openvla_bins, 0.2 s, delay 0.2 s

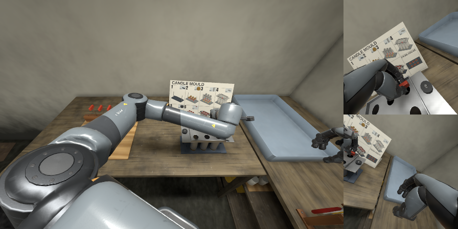R 499 123 375, 1 72 69, 33 -65 68, 34, tips 17 22 123, 26 72 125, 6 72 124, -13 40 66. L 250 52 628, 11 68 72, -1 73 -69, 8, tips 17 -36 123, 25 -61 125, 6 -60 124, -14 -43 56. Base. Head 27 45. Camera 646, 0 -71 -70

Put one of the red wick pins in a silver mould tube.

128 128 128 128 128 128 91 128 128 128 128 128 128 128 128 128 128 128 128 128 131 129 137 128 128 0 128 128 128 128 128 128 128 128 128 128 128 128 128 128 128 128 128
